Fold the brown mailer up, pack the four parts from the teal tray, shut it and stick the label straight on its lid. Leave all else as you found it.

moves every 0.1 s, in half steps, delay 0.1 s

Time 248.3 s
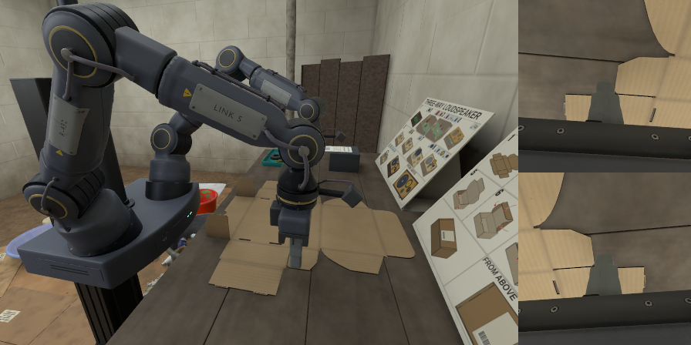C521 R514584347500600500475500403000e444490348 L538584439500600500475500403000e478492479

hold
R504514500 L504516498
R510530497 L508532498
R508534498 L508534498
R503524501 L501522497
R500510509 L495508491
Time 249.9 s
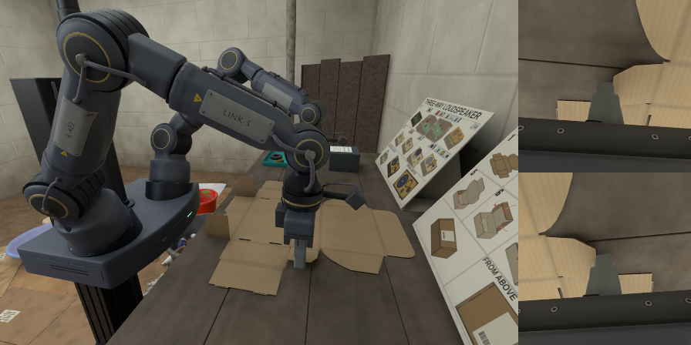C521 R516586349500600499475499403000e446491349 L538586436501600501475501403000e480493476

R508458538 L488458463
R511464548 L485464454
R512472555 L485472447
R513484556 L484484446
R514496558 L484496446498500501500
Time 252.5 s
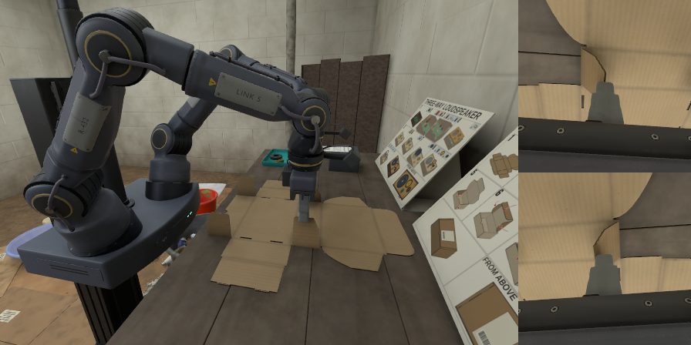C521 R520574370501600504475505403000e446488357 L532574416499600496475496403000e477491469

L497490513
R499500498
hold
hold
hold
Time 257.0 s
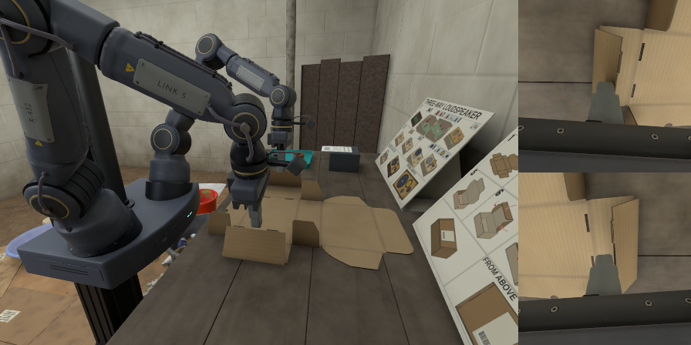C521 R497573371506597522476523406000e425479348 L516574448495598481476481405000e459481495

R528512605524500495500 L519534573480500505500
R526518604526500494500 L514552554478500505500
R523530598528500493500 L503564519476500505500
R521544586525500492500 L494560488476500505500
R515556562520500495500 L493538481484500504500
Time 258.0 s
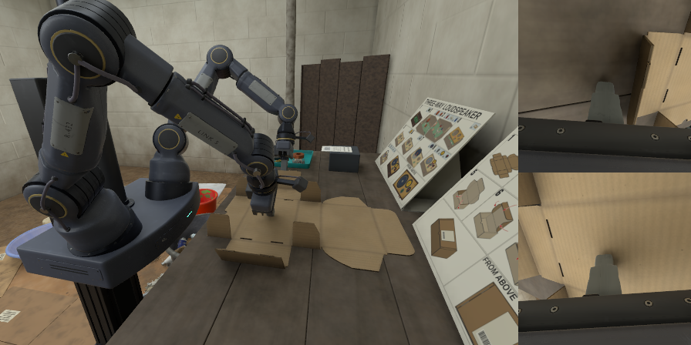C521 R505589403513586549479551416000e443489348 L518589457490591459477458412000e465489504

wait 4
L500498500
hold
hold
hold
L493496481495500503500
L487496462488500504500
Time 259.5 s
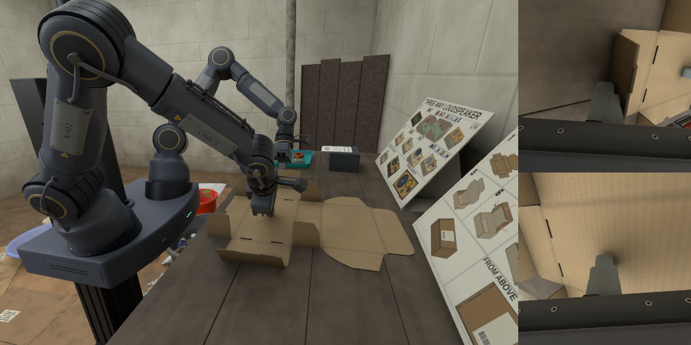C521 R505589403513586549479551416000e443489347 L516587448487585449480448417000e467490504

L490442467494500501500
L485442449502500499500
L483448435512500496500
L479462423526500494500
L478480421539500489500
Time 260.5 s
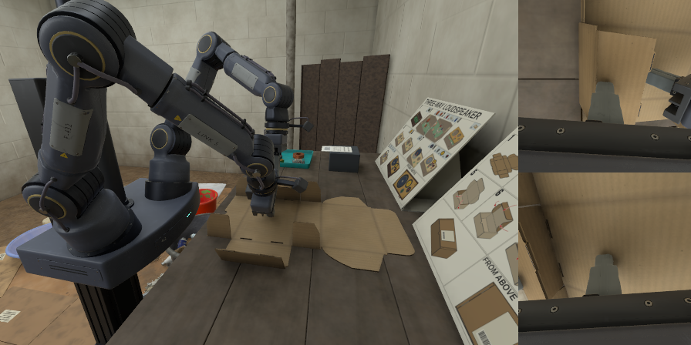C521 R505589403513586550479551417000e443489347 L510569423494597475477474406000e460480489

R496510497 L497426490447500511500
R492478484496500502500 L485474436458500510500
R486444460493500504500 L475526403471500508500
R480436425488500504500 L470560392480500505500
R473450397486498503500 L471572398484500504500
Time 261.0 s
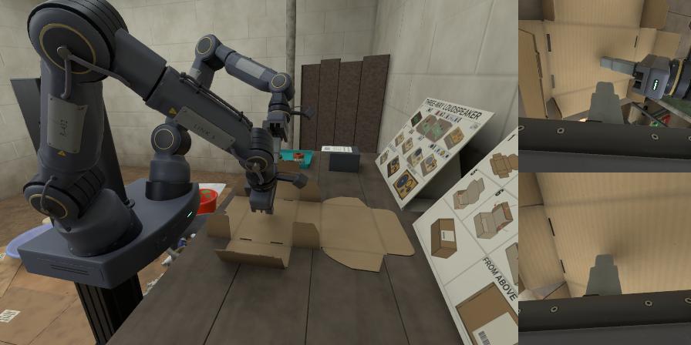C521 R503582397512588546478548415000e435484347 L507562411485580442481440422000e464483492

R469462386484498504500 L474580404486500503500
R468464379482500505500 L475588410486500503500
R469470381484500504500 L481588431489500501500
R468478384486498503500 L486582455494498501500
R468494384488498504500 L492564479
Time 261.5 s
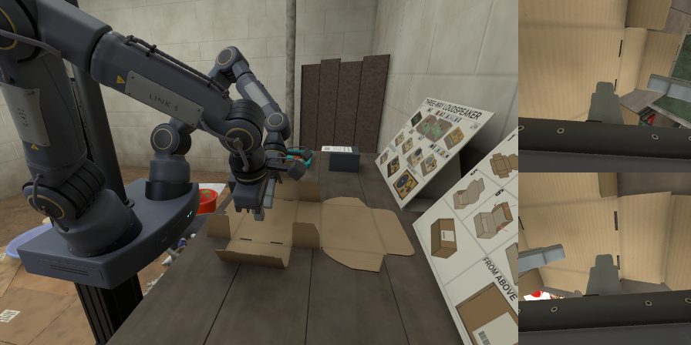C521 R497574370509593535478536409000e423480343 L502581390483573434483432429000e479493484

R469512386490500503500 L496542496497500499500
R473534397 L498520501
R477550415503500501500
R490566462516500496500
R501572502524500495500
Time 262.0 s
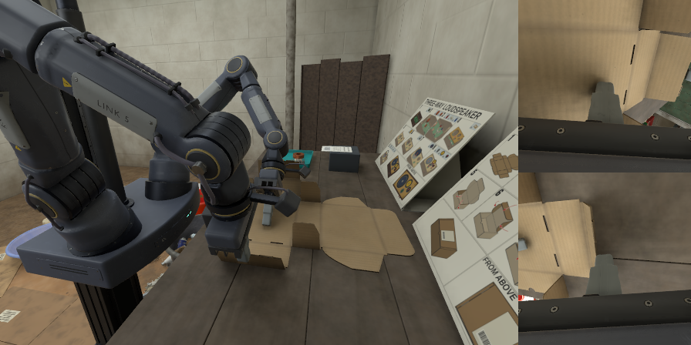C521 R490579342507595530478531408000e420482337 L501589387484571431483429431000e484499483

R504548516518500495500
hold
R499498503
hold
hold
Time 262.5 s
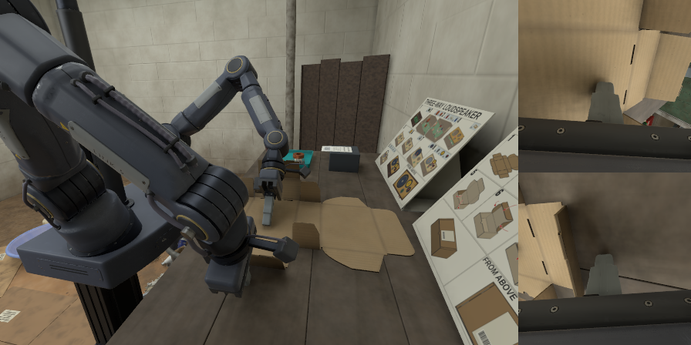C521 R490589343510590541479543412000e424487331 L501589387484571431483429431000e484499483

hold
R500498500
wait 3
R508498534510500497500
R516496563521500494500
R512484555521500494500
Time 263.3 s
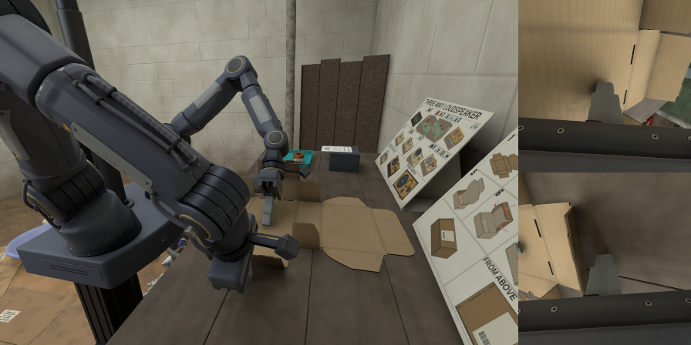C521 R491588347511588546479547414000e425487331 L501589387484571431483429431000e484499483

R505470527516500496500
R505452522513500498500
R506444533
R512440550497500499500
R515448564487500502500
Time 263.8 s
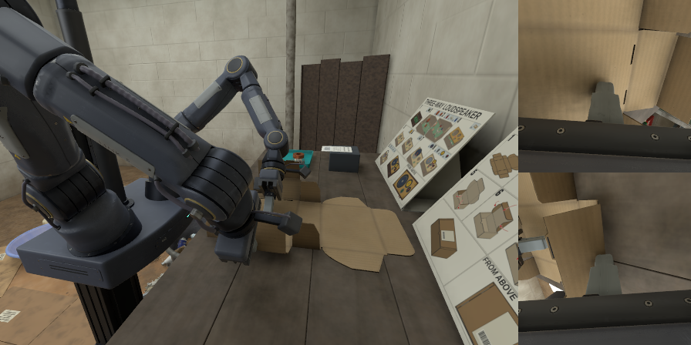C521 R494577358513583554480556419000e421484333 L501589387484571431483429431000e484499483

R517464574474500506500
R518482580462500510500
R519502582450500512500
R518516571446500514500
R511518544464500509500
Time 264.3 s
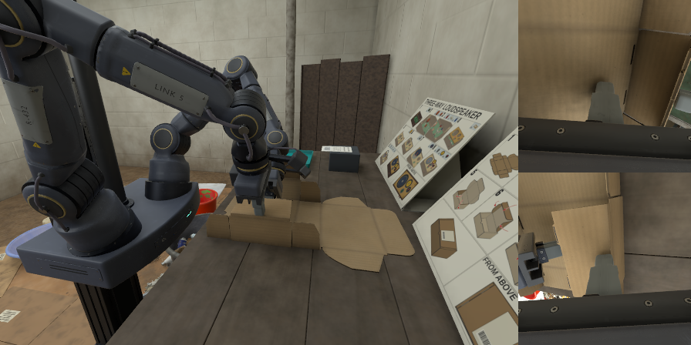C521 R499572378506597522477522405000e428479349 L501589387484571431483429431000e485499483

R503512514484500504500 L496514502504500500500
hold
hold
R485496458524500495500
R472488422546500490500
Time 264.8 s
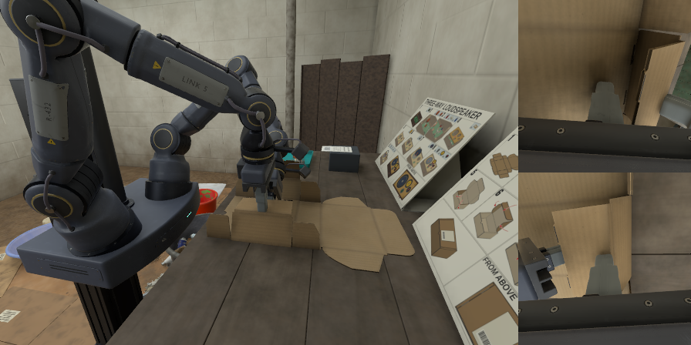C521 R499573380504599516477517404000e430479353 L501589387484571431483430431000e484499483

R454502405552500487500
R442518417547500487500
R423530440532500493500
R405536463516500496500
R394528495500500500500
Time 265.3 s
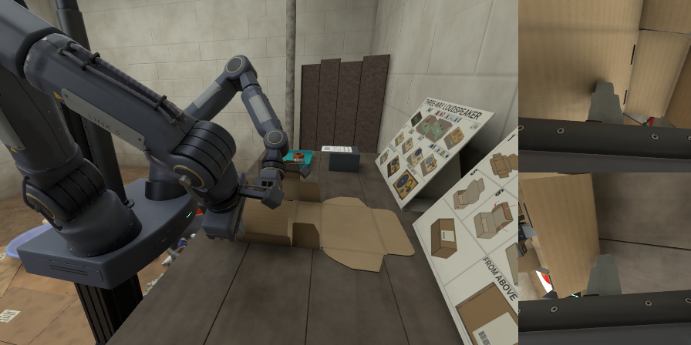C521 R482577360513584552480554418000e412480336 L501589387484571432483430431000e484499483

R394518520490500503500
R403514542480500505500
R422512555471500508500
R449510568461500511500
R478508576456500511500
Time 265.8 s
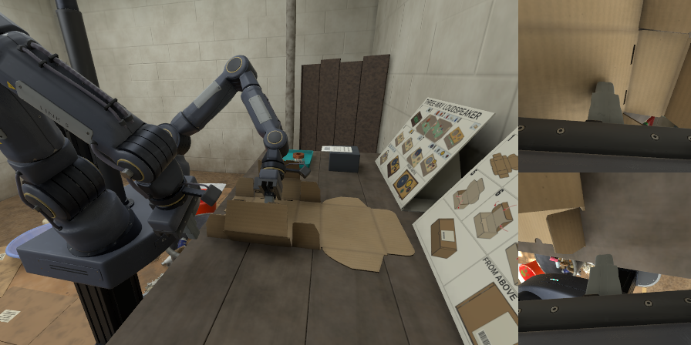C521 R460581371508594533478534409000e397474344 L501589387484571432483430431000e484499483

R502512566460500509500
R519516542472500507500
R523514520487502505500
R516504505 L496514500
R510498497500500500500
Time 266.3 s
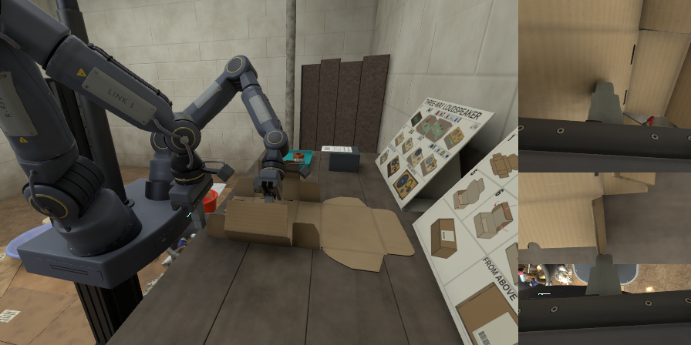C521 R463584381503599512476513404000e408475346 L501589387484571432483430431000e484499483

R507496496
R507494496
R510488497
R516480496
R521474494
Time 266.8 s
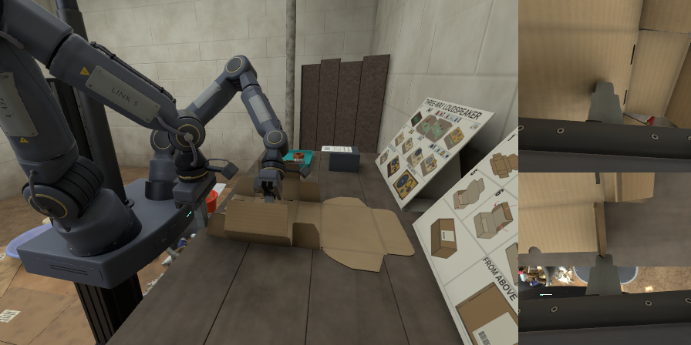C521 R465582380502599512477512403000e409475346 L501589387484571432483430431000e484499483

R529470492
R538470490
R546474488
R552478487
R556488487
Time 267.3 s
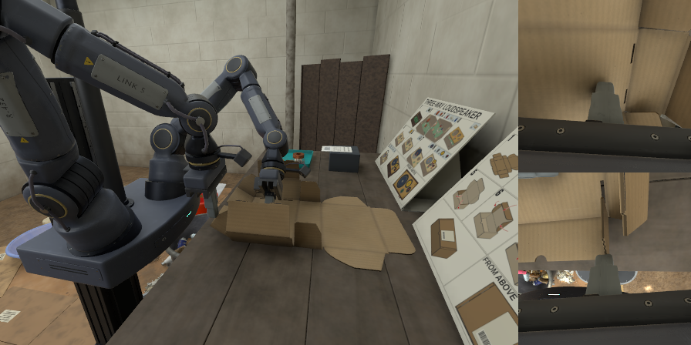C521 R473574378502599512477513403000e410475346 L502589387485571431483430431000e484499483

R558498486e543514492
R557510489
R553518494
R528504497
R499478498502500499500
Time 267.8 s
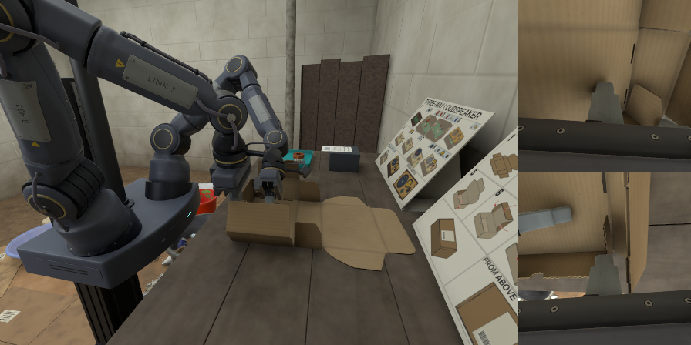C521 R486574376503599512477513403000e419478345 L502589387485571431483430431000e484499483

R499462494505500497500
R517464489
R522476491504500498500
R512490496
hold
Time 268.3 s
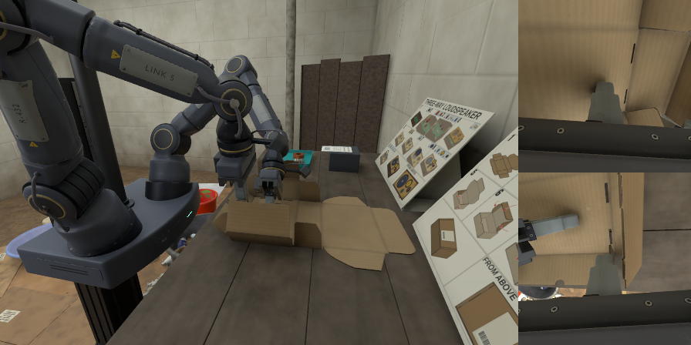C521 R489567375504599515477516404000e418478345 L502589387484571431483430431000e484499483

hold
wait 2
R544500489498500501500 L494514501
R588502478 L496514500503500501500
R610506474498500501500
R606504475498498501500 L498514501
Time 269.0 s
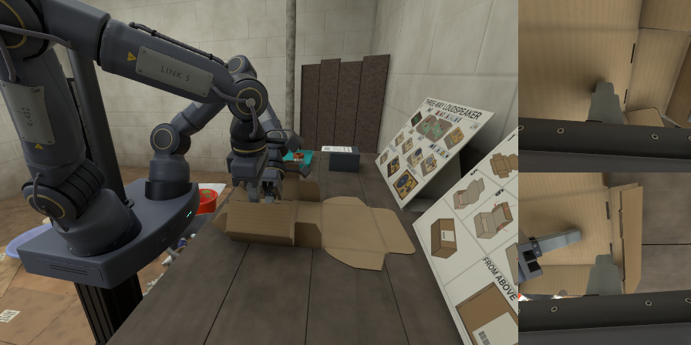C521 R501568372503599515477515404000e430483345 L502589387484571431483430431000e484499483

R608502474497498499500 L500514500503498501500
R606504475497500499500 L502514499
R598508477497500499500 L504514498
R588514480
R558532486497498499500
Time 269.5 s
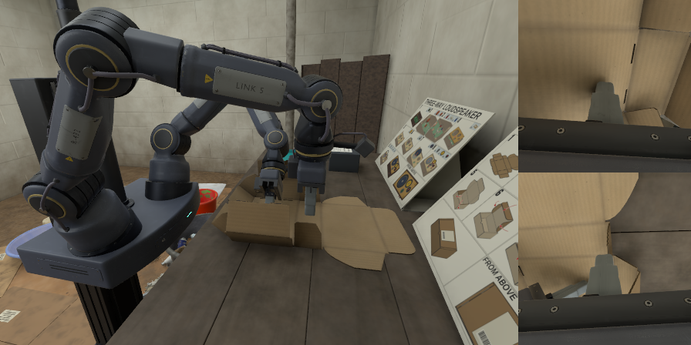C521 R528569366502599513478513403000e453497348 L502589387484571431484430431000e484499483

R526552494 L504514500
R505562497
R497560499
R489536501
R481512503
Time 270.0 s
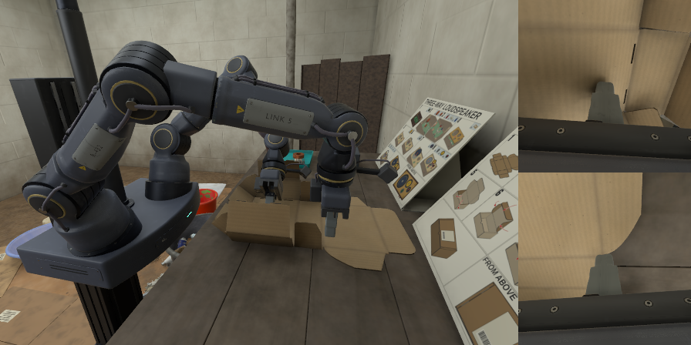C521 R534582364502599512479512403000e458503348 L502589387484571431484430431000e484499483

R481494503
R486486503
R480480505
R472474507500500500500
R464470509499502494500e461466489
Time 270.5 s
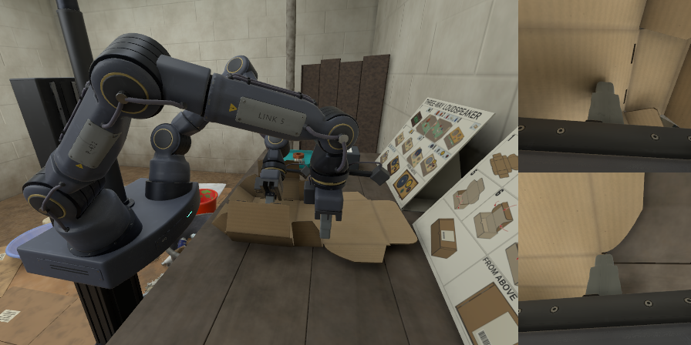C521 R531580365504599511478512403000e453498348 L502589387484571431484430431000e484499483

R456472511497502490500
R447478511496500488500
R442484514497500486500
R438492515497502486500
R437502516496502484500
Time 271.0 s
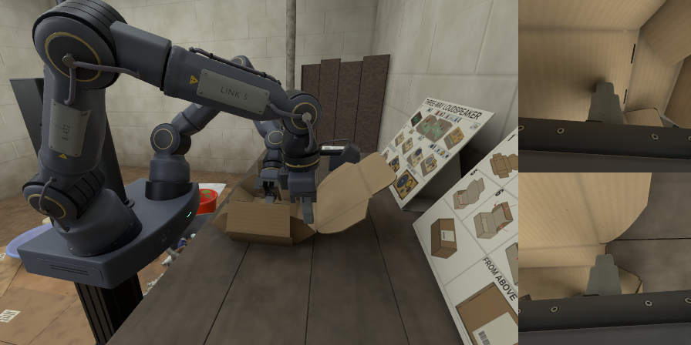C521 R522573367517598509479512403000e440488346 L502589387484571431484429431000e484499483

R439512517495502482500
R445520519495502480500
R466522513497502486500
R487520505
hold
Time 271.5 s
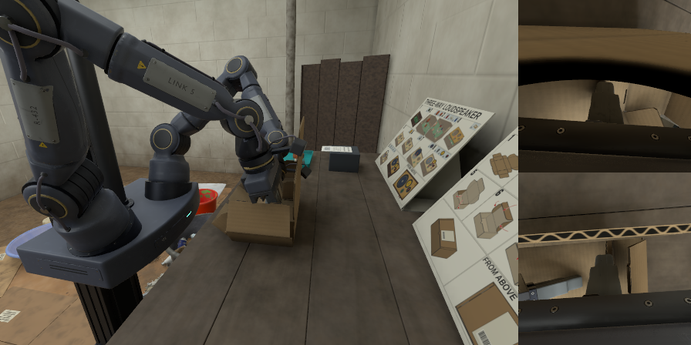C521 R509575371534594505479513403000e425479347 L502589387484571431484430431000e484499483

hold
R502512499
hold
L504508503505500497540
L502474521515506490540
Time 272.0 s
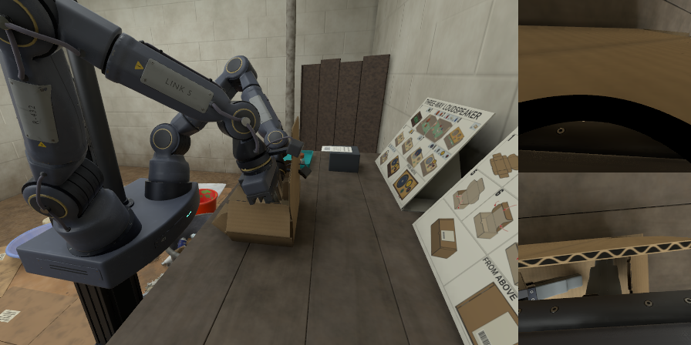C521 R509575371533594505479513403000e426479347 L502589387484571432484430430000e484499482

L498436546529514481540
L490418570538528469540e406414496
R499512498 L486426583543542460540
L486446583536558457539
L483458578531570455500
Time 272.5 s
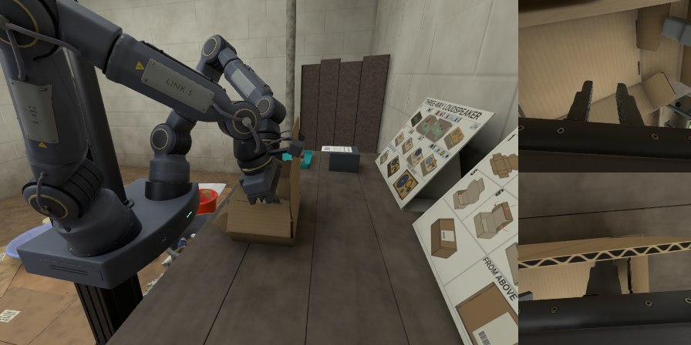C521 R509575371533594505479513403000e426479347 L500573404492591460445462425043e464482483

L482466576527574455500
L482466574527576455500
L481478568527578460500
L478490563526580462500
L480500557524578468500
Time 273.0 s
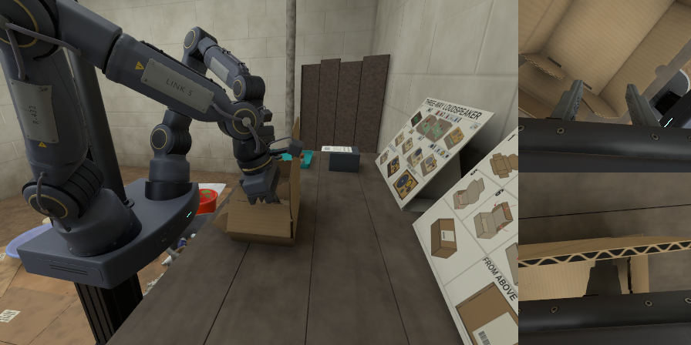C521 R509575371533594505479513403000e426479347 L495567421507598481404501471054e452476489

L482506554521574471500
L491524536515552481500
L500538518508528489500
L521528501504510498500
L538512492503504505500
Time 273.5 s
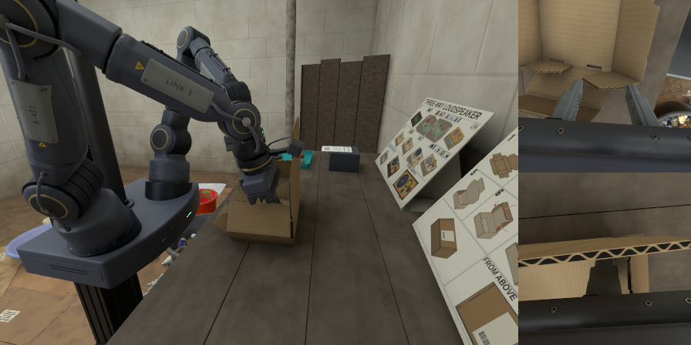C521 R509575371534594505479513403000e425479347 L494572430518598488404520520054e446475493

L544502489504500512500
L541506488505500513500
L538512487503500514500
L537516488503500514500
L533522490504500516500
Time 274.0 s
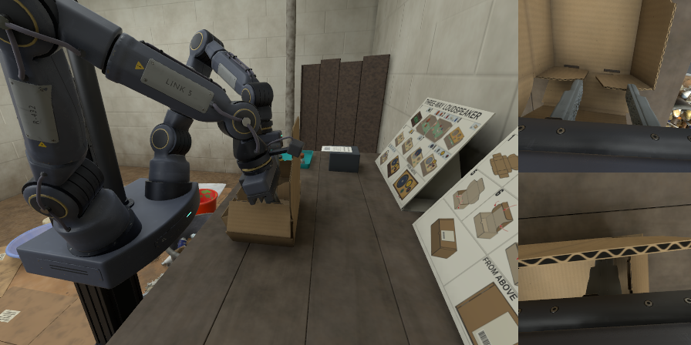C521 R509575371534594505479513403000e426479347 L505573427506599491403508522054e459480488

L531526491503500514500
L519520493502498508500
hold
hold
L497508499500500500500
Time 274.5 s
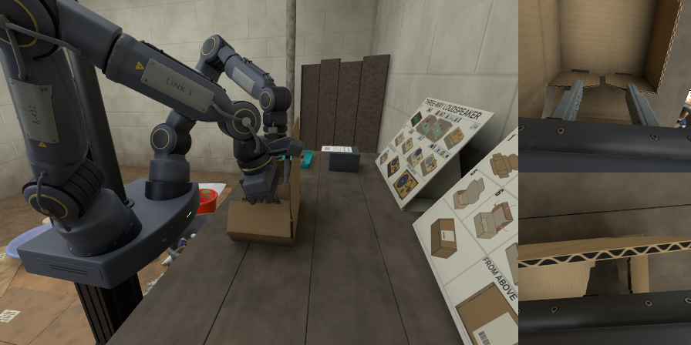C521 R509575371533594505479513403000e425479347 L509575426498600493402500522053e466483485

hold
hold
L496506500
R500508500495500503540 L497508499504498498500
R500496504485500505500 L500516500510498497500
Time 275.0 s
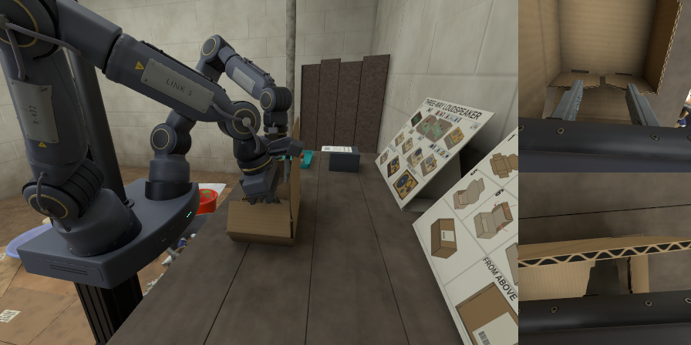C521 R509575371533594504479512403000e426479348 L510575426498600494402500522053e466483484

R494480510480500510500 L500520500512498496500
R478458518486500521500 L497518499507498496500
R466438522500498527500
R467420523518498527500
R471422504531498520500
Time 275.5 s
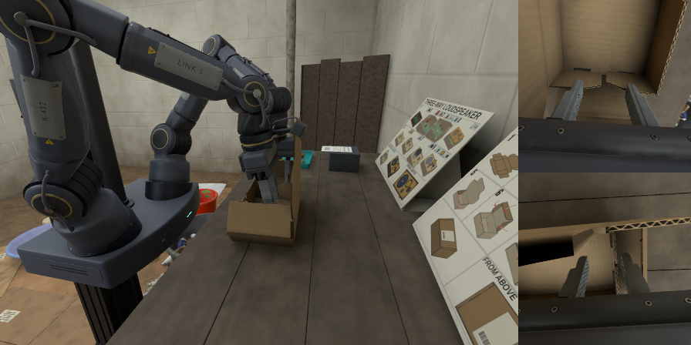C521 R504565375518598498479502402040e426478351 L510576426501600500402501522053e467483482

R472448467534498514500
R471476429531498509500
R471496407526498507500
R470514401524498503500
R474540408522498500500
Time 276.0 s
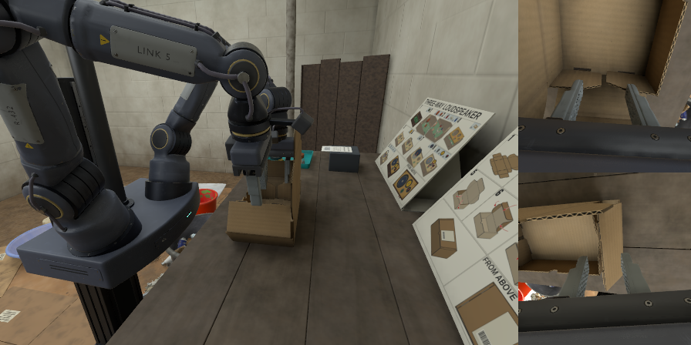C521 R497556361507597524479525405040e418479343 L510576426501600500402501522053e467483482

R481570427523500497500
R488596454522500495500
R496602484526500494500
R505572522532500493500
R510532546532500493500
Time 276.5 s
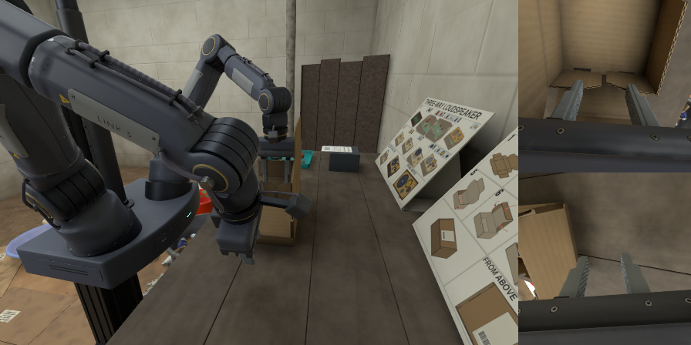C521 R494577348510588546481547414040e420485332 L510576426501600500402501522053e467483482

R509492554518500495500
R508470552
R510468551
R512476555
R512486559
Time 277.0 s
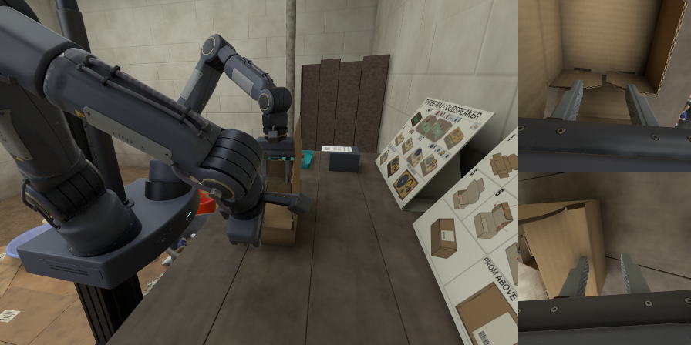C521 R497574363512582556482557420040e423486332 L510576426501600500402501522053e467483482

R512494559
R512504559497500499500
R512510550485504496500
R508510529461510489500
R505508511441516481500
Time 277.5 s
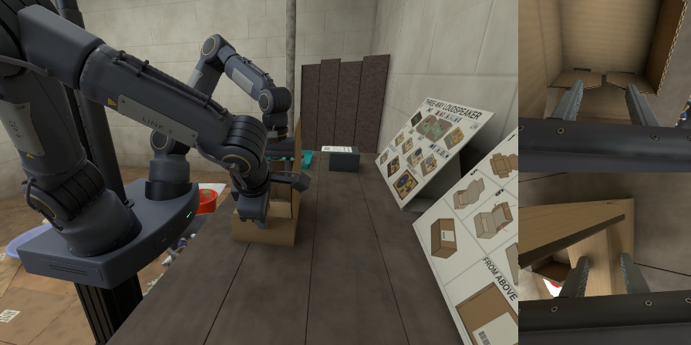C521 R500575375514586549482551416040e425485336 L510576426501600500402501521053e467483482

R507506505434514475500
R513508503436512472500
R518514500444508465500
R521520498456504462500
R517520498475502468500
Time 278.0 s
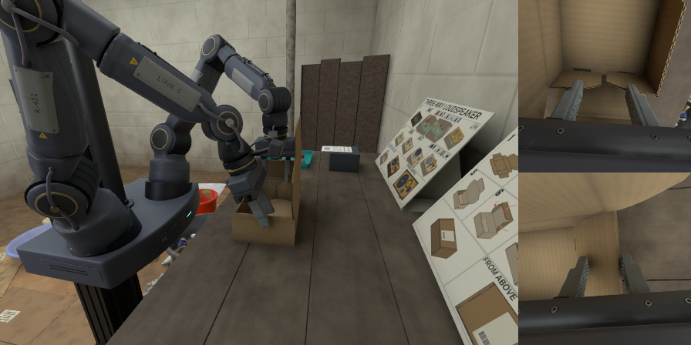C521 R503578375544590493479503402041e422474361 L510576425501600500402501521053e467483482

R514520497487500475500e512496563
R514522497495500478500
R514522497496500479500
R508524494e516518656
R511516486498500492500e517536671
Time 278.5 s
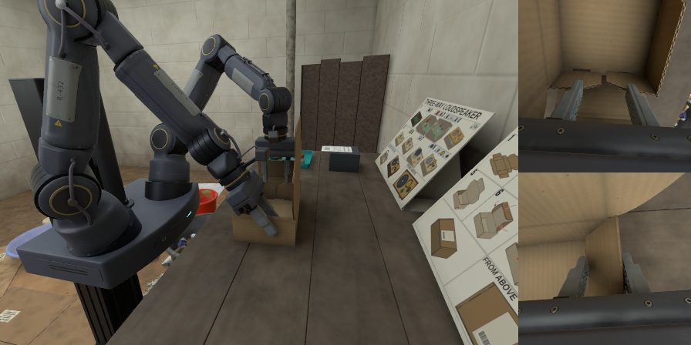C521 R506583375559580487479500402040e424475387 L510576425500600500402500521053e467483482

R516506478497500490500e518544637
R512498483e510528569
Re505510522
R500498496499502498500e501502506
R498500496
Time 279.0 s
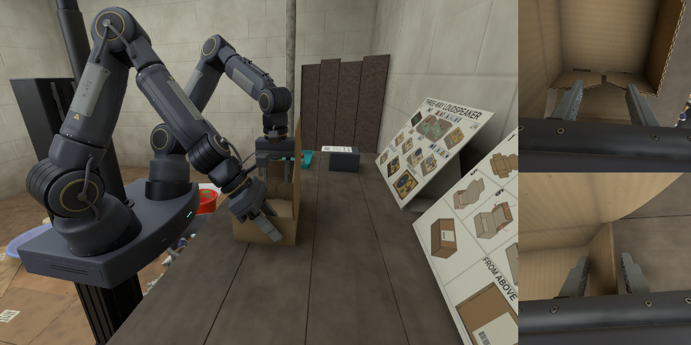C521 R509584372563577487479500402041e427480405 L510576425500600499402500521053e467483482

hold
hold
R501502493500500500460
R503502487
R503502487
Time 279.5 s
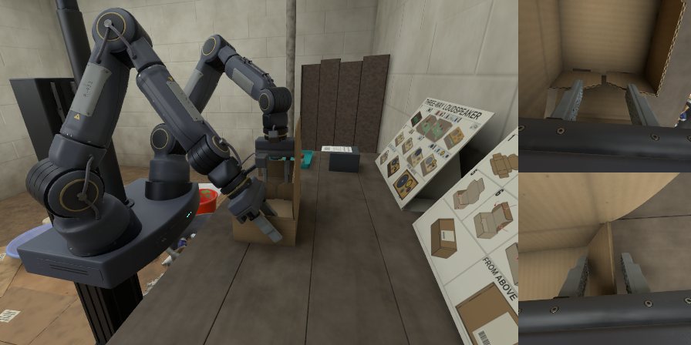C521 R509584372563576487479501402041e427481405 L510576425500600499402500521053e467483482

R501502488
R501504488
R501504488
R499508489
R500514487
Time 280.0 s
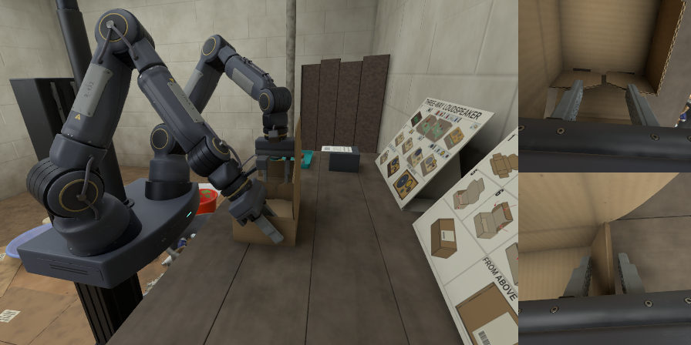C521 R509585371563577488480501402022e428481406 L510576425500600499402500521053e467483482

R499518489
R501522497
R500526500
R500528500
hold
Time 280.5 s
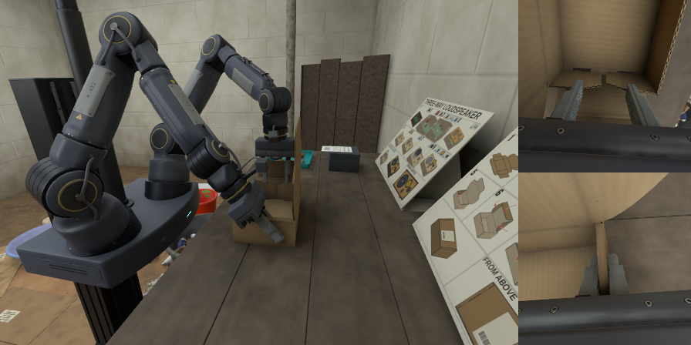C521 R509585370563576487479501402009e430482406 L510576425500600499402501521053e467483482

R501528502 L496518502503500501500
hold
R501528502
hold
hold
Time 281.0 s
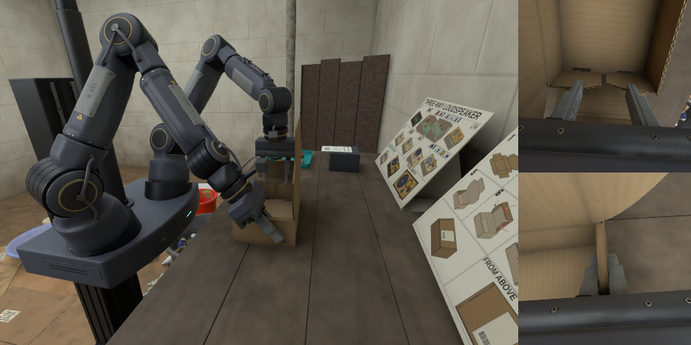C521 R509586369563576487479500402008e430483407 L510576425500600500402500521053e468484481

R501530502500500500506
hold
R501532502
R501530502501500502506
hold
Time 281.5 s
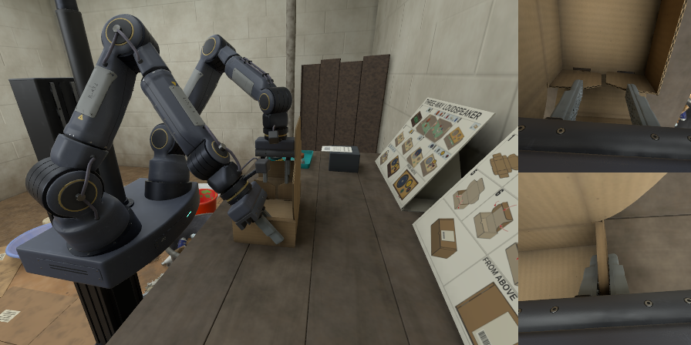C521 R509586369563577487479500402009e430483407 L510576425500600499402500521053e468484481

hold
hold
hold
hold
hold
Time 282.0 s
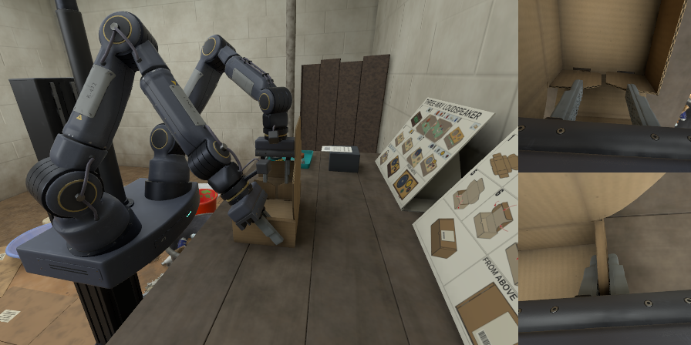C521 R509587369562577487479500402009e430482405 L510576425500600499402500521053e467484481

R504526503
R504528503
R504530503
R504532503
hold
hold
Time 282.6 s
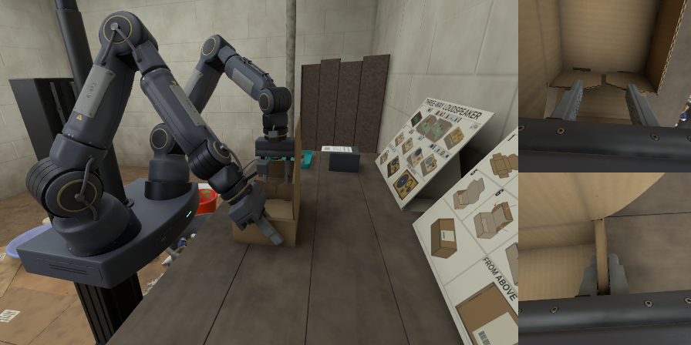C521 R509587369562577487479500402009e430482405 L510576425500600499402501521053e468484481

hold
R504532503
hold
hold
R503518501500500496490e515534555
